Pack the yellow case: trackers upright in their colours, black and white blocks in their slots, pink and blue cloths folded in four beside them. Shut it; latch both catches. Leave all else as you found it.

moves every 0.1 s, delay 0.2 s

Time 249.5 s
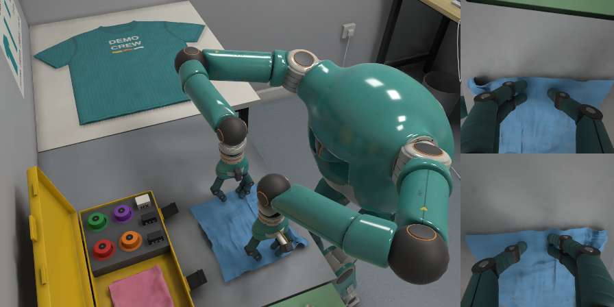C544 R503722437500600500591500542032t500475645i512524647m488524646e473659506 L523723391500600500409501459031t500525645i512477646m488477646e575645340

L500503500
R500502500
R500503500 L500502500
hold
hold
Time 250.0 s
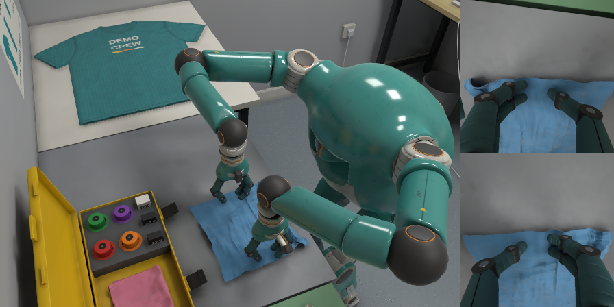C544 R503723437500600500591500542031t500475645i512523646m488524646e473660506 L523723391500600500409500459031t500525645i512477646m488477646e575645340

Rt500505500i500496500m500496500 Lt500496500i500504500m500504500
hold
Lt500496500m500504500
Rt500504500i500497500m500496500 Lt500496500i500504500m500504500
Rt500504501i500497501 Lt500496500m500504500
Rt500504501i500497501m500496501 Lt500496500i500504500m500504500
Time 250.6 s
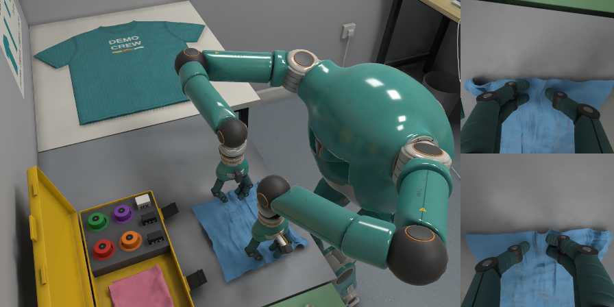C544 R503723437499600500591500542022t500480645i512519646m488520646e473660506 L523724391500600500409500459022t500520645i512481646m488481646e575645340

Rt500505500i500497501m500496501 Lt500496500m500504500
Rt500506499i500496500m500496500 Lt500496501i500503501m500504501
Rt500506500i500496500m500495500 Lt500496501i500503501m500504501
Rt500505500i500496500m500495500 Lt500496500i500504500m500504500
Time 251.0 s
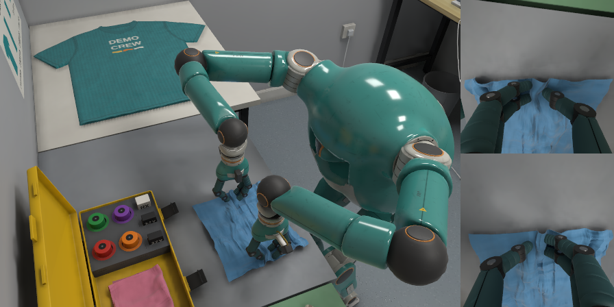C544 R503723437499600500591501542012t500486645i512515646m488515647e473660506 L523723391500600500409500459013t500515645i512485646m488485646e575645340

Rt500504500i500496500m500495500 Lt500495500i500505500m500506500
Rt500505500i500496500m500495500 Lt500495500i500505500m500506500
Ri500496500m500495500 Lt500495500i500505500m500505500
Rt500505500i500496500m500495500 Lt500500499i500506500m500506500
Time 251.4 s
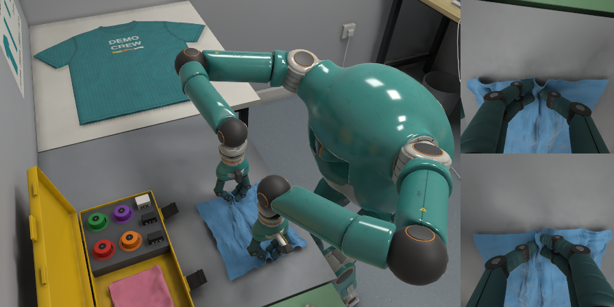C544 R503723437499600500591501542001t500492645i512511646m488510647e473660506 L523723391500600500409500459005t500511646i512488647m488491647e575645340

Rt500501500i500496500m500494500 L501503499500500500500i500505500m500506500
Ri500495500m500494500 Li500505500m500506500
Rt500500499i500494500m500496499 Li500505500m500505500
Ri500494500m500499499 Li500505500
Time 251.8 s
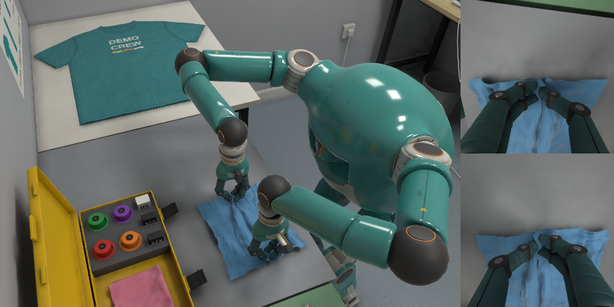C544 R503723437499600500591501542000t500492646i512508647m488507648e473660506 L523723391500600500409500459000t500512645i512494647m488497647e575645340

Ri500493499 Lt500496499i500502499m500504498
Rt500506498i500496498m500495498 Lt500488495i500507496m500509495
Rt500513494i500492496m500489496 Lt500481491i500512493m500514492
Rt500520490i500487493m500484493 Lt500480490i500513493m500515492
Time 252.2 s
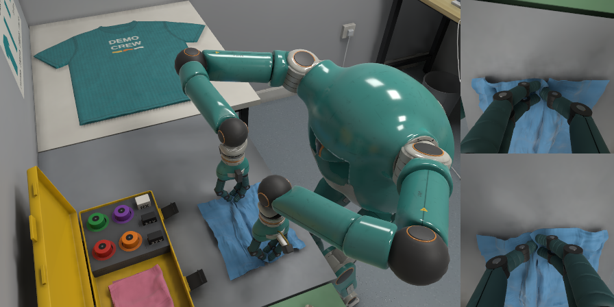C544 R503723437499600500591501542000t500490646i512505647m488506647e473660506 L523723391500600500409500459000t500512645i512498646m488499647e575645340

Rt500521489i500485492m500483492
Lt500482491
Ri500486493
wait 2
R500501501 L500501500
R500499501 L500499500
R500496500 L500496500
R500493500m500486493 L500494499
